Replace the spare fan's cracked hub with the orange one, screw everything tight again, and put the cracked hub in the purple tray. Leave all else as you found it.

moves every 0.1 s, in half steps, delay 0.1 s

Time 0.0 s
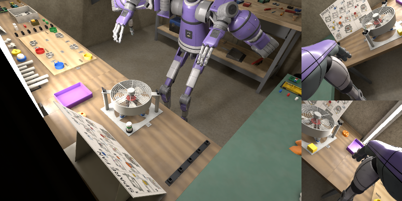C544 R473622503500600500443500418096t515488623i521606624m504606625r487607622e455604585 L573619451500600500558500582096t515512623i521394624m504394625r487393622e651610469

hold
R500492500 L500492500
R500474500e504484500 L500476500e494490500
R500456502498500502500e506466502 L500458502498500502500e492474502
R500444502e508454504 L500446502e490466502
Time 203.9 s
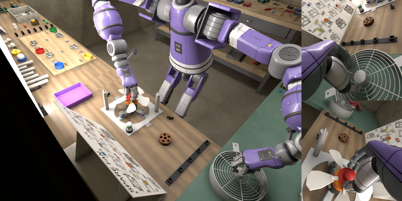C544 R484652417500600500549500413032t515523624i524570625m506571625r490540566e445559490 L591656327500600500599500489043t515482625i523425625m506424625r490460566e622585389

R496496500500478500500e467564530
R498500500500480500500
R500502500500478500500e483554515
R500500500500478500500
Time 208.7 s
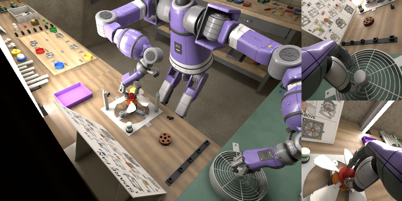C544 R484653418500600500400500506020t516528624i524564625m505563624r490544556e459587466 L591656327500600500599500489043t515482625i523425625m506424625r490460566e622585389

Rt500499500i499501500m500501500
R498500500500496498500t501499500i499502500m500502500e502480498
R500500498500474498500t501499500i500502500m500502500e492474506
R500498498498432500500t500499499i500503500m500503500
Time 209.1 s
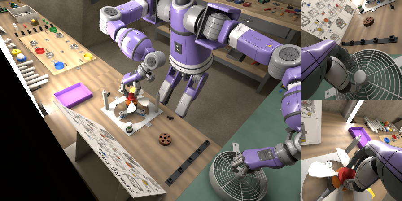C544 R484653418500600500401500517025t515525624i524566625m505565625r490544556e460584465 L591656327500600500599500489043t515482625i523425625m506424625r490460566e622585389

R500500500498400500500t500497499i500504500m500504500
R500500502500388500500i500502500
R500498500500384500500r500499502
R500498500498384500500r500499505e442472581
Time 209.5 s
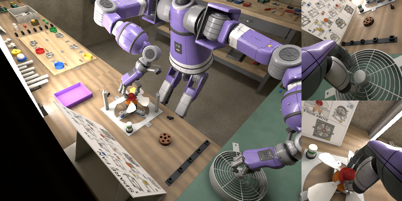C544 R484652418500600500410500457031t516523624i524570625m505569625r490544556e453578473 L591656327500600500599500489043t515482625i523425625m506424625r490460566e622585389

R500500500498386500500t500501501r500499505
R500498502498384500500i500501500m501501500r500499505e458470580
R500498502498390498500r500499505
R500500500500394498500r500499504e494444536
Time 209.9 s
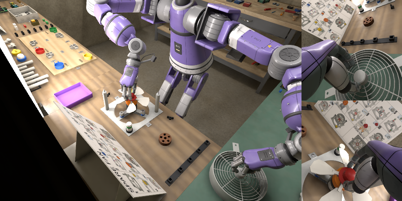C544 R484653418499600500481500402032t516523624i524570625m506570625r490542562e441571492 L591656327500600500599500489043t515482625i523425625m506424625r490460566e622585389

R502500500500406498500r500499503
R500496496498432498500r500499502
R498498496498464498500
R498498498500476500500e537454474
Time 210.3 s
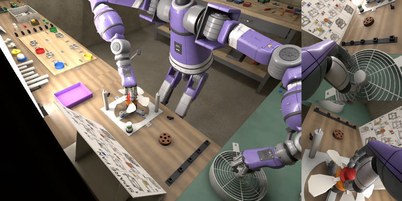C544 R485653418500600501535501406032t516523624i524570625m506570625r490541565e445559491 L591656327500600500599500489043t515482625i523425625m506424625r490460566e622585389

R498500496500480500500e505494490
R500500494498480500500
R498502500500480500500
R496498502500478500500e458572538
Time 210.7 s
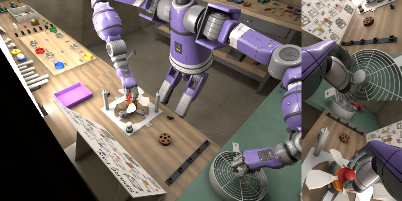C544 R485653417500600500551500414032t516523624i524570625m506570625r490540566e444561491 L591656327500600500599500489043t515482625i523425625m506424625r490460566e622585389

R498498502500478500500
R500500500500478500500e479556519
R500498498498478500500
R500502500500468500500e487566513
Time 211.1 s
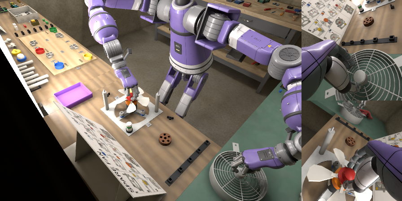C544 R484652418500600500562500422032t516523624i524570625m506570625r490540566e440570495 L591655327500600500599500489043t515482625i523425625m506424625r490460566e622585389

R498500500500440502500e494598500
R498502500500414500500
R500502500500396500500
R502500500498388500500
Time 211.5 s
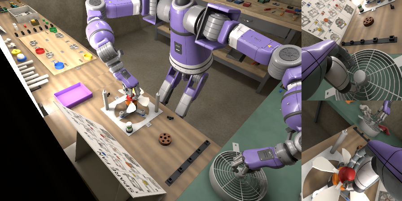C544 R484652418500600500592500461032t516523624i524570625m506570625r490540566e441590491 L591655327500600500599500489043t515482625i523425625m506424625r490460566e622585389

R502500500500384500500e557516407
R502500500500386502500t499503500i500499500m500498500
R502500500498386502500t499505500i500496500m500496500e572492410
R502502500498384502500
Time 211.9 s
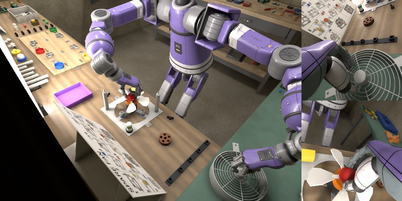C544 R484652418501600500595499531032t515524624i524570625m506570625r490540566e450593477 L591655327500600500599500489043t515482625i523425625m506424625r490460566e622585389

R500500498498384504500t500502500i500496500m500496500
R502502500500390504500t500499500i500496501m500496501
R500500500500432504500i500496500m500501500
R498498500500484504500t500512497m500497499
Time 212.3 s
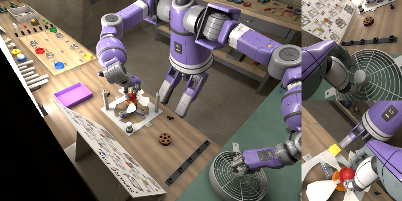C544 R485653418502600500537499593026t516524625i524565626m506565625r490540566e465592462 L591656327500600500599500489043t515482625i523425625m506424625r490460566e622585389

R496498498500542504500t503533488i498488495m499488494r500500498
R498500498500584502500t506548476i497479491m499479490r500500497
R498500500500608502500t508550472i496476489m499477488e437508555
R498498502502616502500i496475489m499476488r500500497
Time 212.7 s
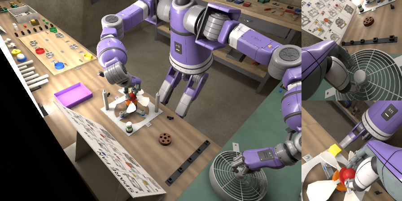C544 R484653417501600500567500575020t514529624i524564625m506565624r490540564e458594468 L591656327500600500599500489043t515482625i523425625m506424625r490460566e622585389

R500498500502618500500r500500497
R500498498500618500500t507546475i497476490m502478489
R498498500500618500500t506541479i495480492m501480491r500500497
R498496500500614498500t505535485i495483494m500483493e447484593
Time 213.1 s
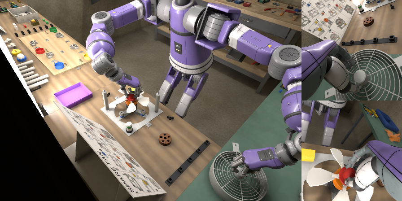C544 R484653418500600500600500501019t514530624i526564625m506565625r490540561e444596486 L591655327500600500599500489043t515482625i523425625m506424625r490460566e622585389

R498496500500608498500t505529489i496487495m499486494r500501497
R498498500500598500500t504524492i496489496m498488495
R498498498500590500500t503518495i497491498m499491497r500501498
R498498500498582500500i498489497m500491497r500501498
